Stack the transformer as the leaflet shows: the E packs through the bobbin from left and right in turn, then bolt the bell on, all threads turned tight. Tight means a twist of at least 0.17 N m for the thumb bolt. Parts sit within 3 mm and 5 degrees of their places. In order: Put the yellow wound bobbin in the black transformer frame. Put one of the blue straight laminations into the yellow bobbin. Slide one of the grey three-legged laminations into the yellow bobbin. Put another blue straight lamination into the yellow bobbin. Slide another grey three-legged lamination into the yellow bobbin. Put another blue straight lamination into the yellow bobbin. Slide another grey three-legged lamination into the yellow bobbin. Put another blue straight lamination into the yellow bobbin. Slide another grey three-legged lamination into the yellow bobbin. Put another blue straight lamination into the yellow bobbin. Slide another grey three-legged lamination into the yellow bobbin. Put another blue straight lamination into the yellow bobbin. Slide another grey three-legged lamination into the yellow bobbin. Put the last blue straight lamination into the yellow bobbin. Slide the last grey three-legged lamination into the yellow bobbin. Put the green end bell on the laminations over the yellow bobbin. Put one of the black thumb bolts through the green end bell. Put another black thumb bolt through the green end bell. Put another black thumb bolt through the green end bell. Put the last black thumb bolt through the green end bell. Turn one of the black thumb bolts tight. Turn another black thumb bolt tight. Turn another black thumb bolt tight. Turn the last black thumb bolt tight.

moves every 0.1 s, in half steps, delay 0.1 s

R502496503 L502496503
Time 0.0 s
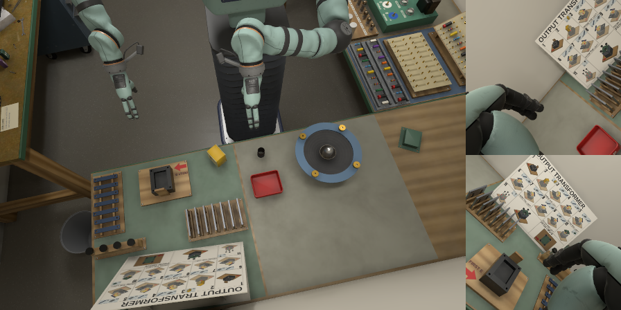C568 R411694373500600500512500401081t513490603i518589604m503590605e387605451 L503681355500600500488500599081t513510603i518411604m503411605e565665405

B501498500
B502493501
B503486501
B505479501
B508472502
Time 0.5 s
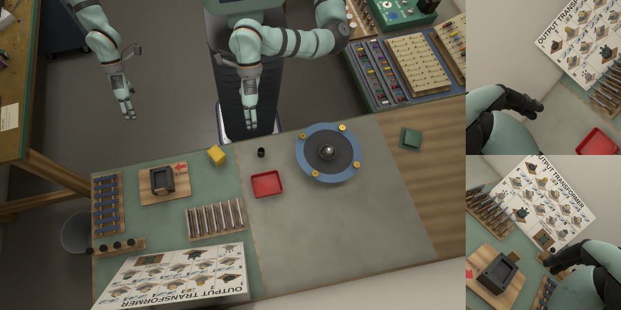C568 R409694372500600500512500401081t513490603i518589604m503590605e385605450 L501680354500600500488500599081t513510603i518411604m503411605e562665404

B510466503
B511460503
B512455503
B514450504
B515445504
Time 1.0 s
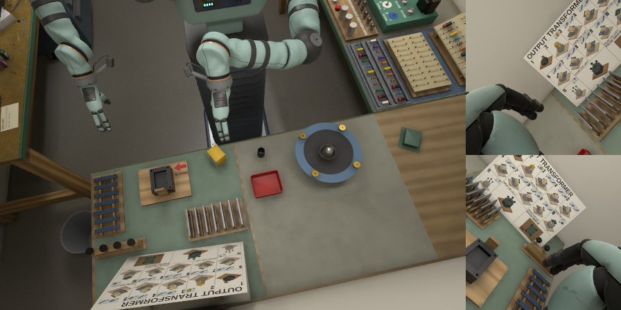C568 R391694363500600500513500401081t513490603i518589604m503590605e366606440 L483681346500600500487500599081t513510603i518411604m503411605e544665396

B516441504
B517439505
B518436505
B518434505
B518433505
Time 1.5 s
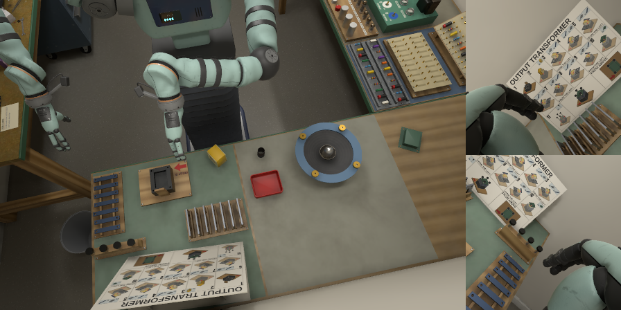C568 R357694346500600500515500401081t513490603i518589604m503590605e335605425 L450681331500600500485500599081t513510603i518411604m503411605e513665383

B518434505
B518434505
B518435505
B517437505
L504498502 B517440505
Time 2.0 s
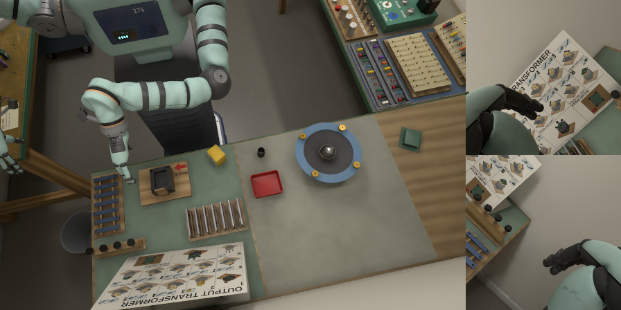C568 R324694328500600500517500402081t513490603i518589604m503590605e300605406 L417681315500600500483500598081t513510603i518411604m503411605e480665369

B516443504
B514447504
B513451504
B512457503
B510463502
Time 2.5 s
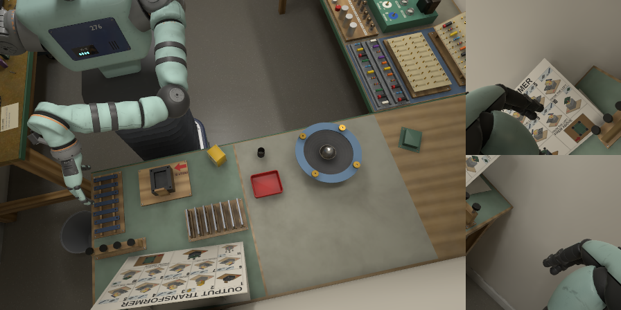C568 R298694313500600500519500402081t513490603i518589604m503590605e272605391 L391681301500600500481500598081t513510603i518411604m503411605e452665356

B509468502
B507474502
B505482502
B503489501
B501495500
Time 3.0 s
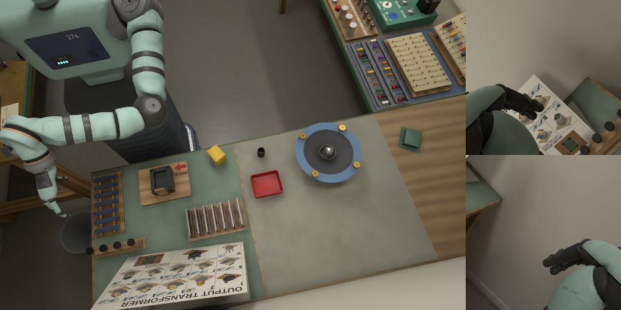C568 R285694305500600500520500402081t513490603i518589604m503590605e257605382 L378681294501600500480500598081t513510603i518411604m503411605e438665349

hold
hold
hold
hold
hold
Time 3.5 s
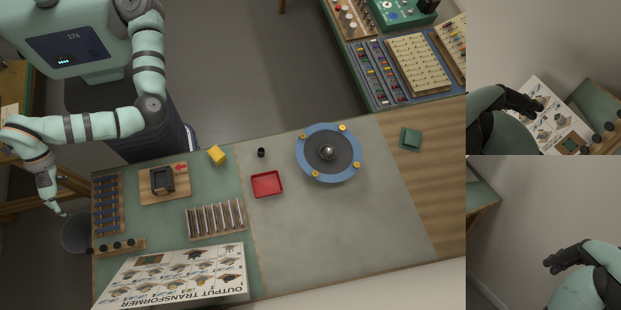C568 R286694306500600500520500402081t513490603i518589604m503590605e256605382 L379681295500600500480500598081t513510603i518411604m503411605e436665349

hold
Ri498500500m500490501
Ri497500500m500463490
Ri496500500m501451469
Ri497500500m502462462
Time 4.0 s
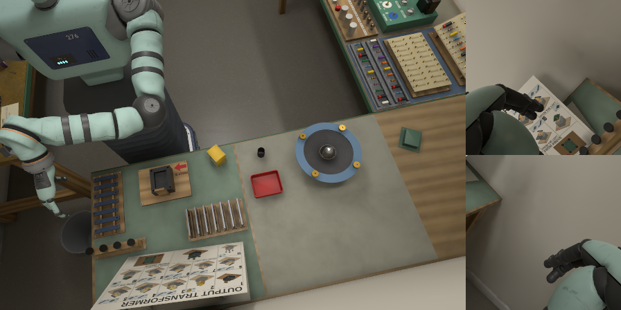C568 R285694306500600500520500402074t513490603i516589604m503564602e256605382 L378681294500600500480500598081t513510603i518411604m503411605e436665349

Rm502483470
Ri499500500
Rm500498494
Rm500499496
R502496503
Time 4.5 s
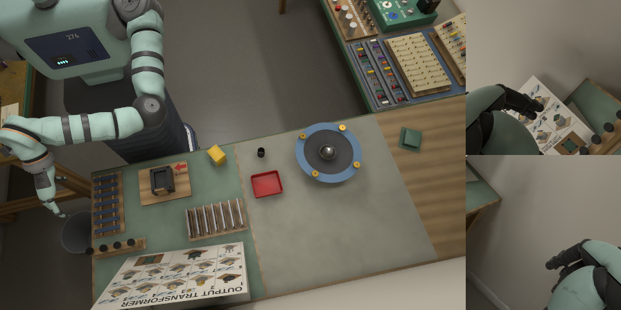C568 R285694306500600500520500402061t513489603i513589604m505537565e256605382 L378681294500600500480500598081t513510603i518411604m503411605e436665348

R497498502500502500500
R486504500499508498500e479522504
R472512497500514496500e462542510
R463522495501520494500e456558509
R465536494505524492500e451576505
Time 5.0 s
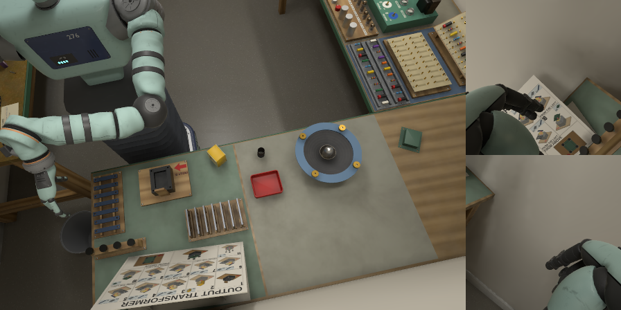C568 R282696305502600500514500401061t513489603i513589604m505536562e252610383 L379681294500600500480500598081t513510603i518411604m503411605e436665349

R476552492507524493500e450594496
R491570489510522494500e456612483
R515586486513520494500e468624468
R548594482516514495500e491634444
R583596478516508499500e513634428
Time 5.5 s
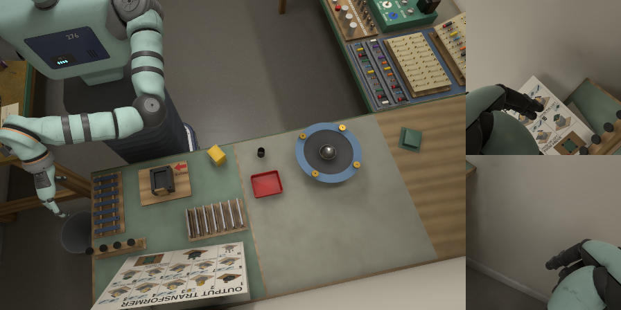C568 R279716301511599509491510401061t513489603i513589604m505536562e240637380 L378681295500600500480500598081t513510603i518411604m503411605e436665349

R614590477515500505500e538626411
R639574476512492511500e566612399
R657556478506484517500e590592393
R665534483500480522500e608568393
R662512487491476527500e620546402
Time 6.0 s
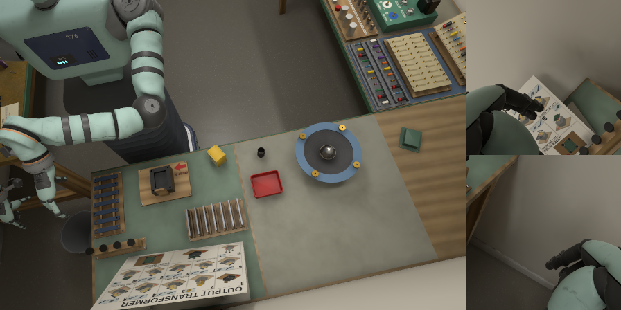C568 R309737295503598521494521402060t513489603i513589604m505536562e253669354 L378681294500600500480500598081t513510603i518411604m503411605e436665349

R654494489484474527500e624528416
R642480495478476526500e620510431
R621472501477478524500e610500446
R599468503477480520500e594492461
R576472504479484516500e572490475
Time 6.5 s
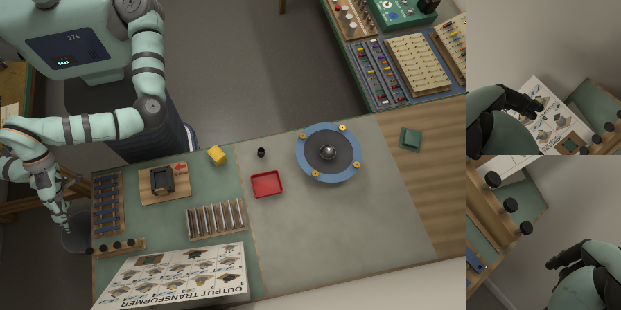C568 R352735291473596502514506401060t513489603i513589604m505536562e286676332 L378681294500600500480500598081t513510603i518411604m503411605e436665348

R551478505485488510500e551494487
R527486504493494504500e525498494
Re511500498
hold
hold
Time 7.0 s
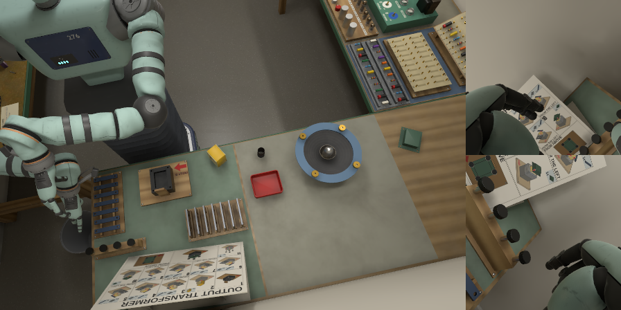C568 R361732291467594491521498402060t513489603i513589604m505536562e298674328 L378681294500600500480500598081t513510603i518411604m503411605e436665349

hold
hold
R502496503
R502494506
hold
hold
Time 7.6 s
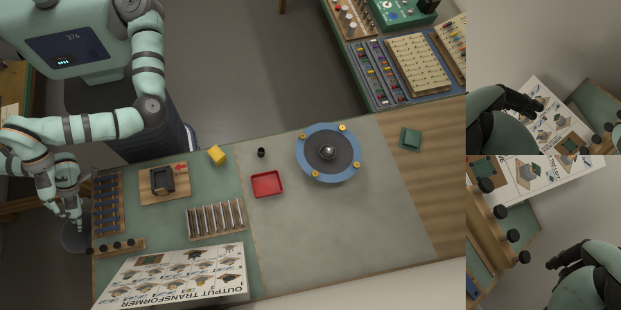C568 R361731291467594491521498402060t513489603i513589604m505536562e298674328 L378681294500600500480500598081t513510603i518411604m503411605e436665349

hold
R502496503498500501500 L502498503
L510506505503506498500
L521518508510514496500e525500503
L534530512513520494500e542498506
L548542517519528493500e555502512
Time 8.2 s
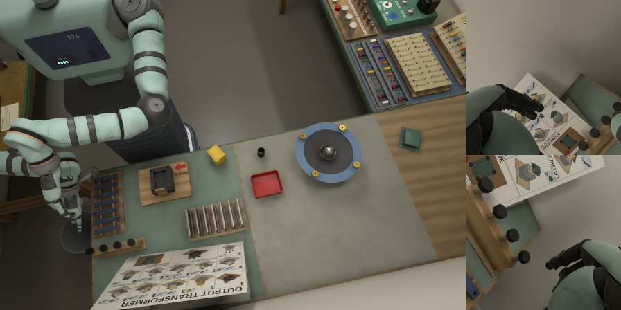C568 R361731291467594490521498402060t513489603i513589604m505536562e298674328 L381684295503600505488496599081t513510603i518411604m503411605e439665349

R501496502 L561554525525536494500e568502518
L573564532527544494500e581502527
L583568542529550498500e589500536
L593572552530552502500e597498547
L597574564529554508500e599494558
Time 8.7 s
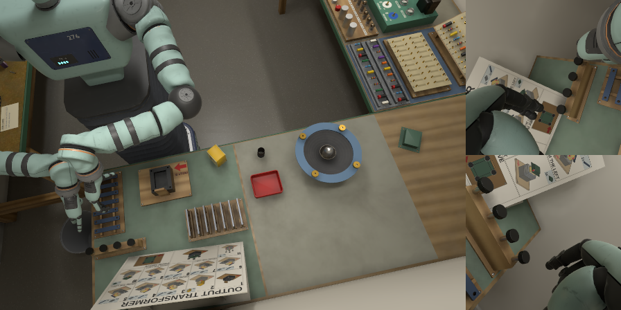C568 R361731291467594490521498402060t513489603i513589604m505536562e298674328 L401702304514596525526472592081t513510603i518411604m503411605e459665355

L601572573524554515500e599488570
L602566582518550521500e598482582
L600558586512542526500e589478591
L596552588504534528500e578474597
L593542586497528528500e568466599
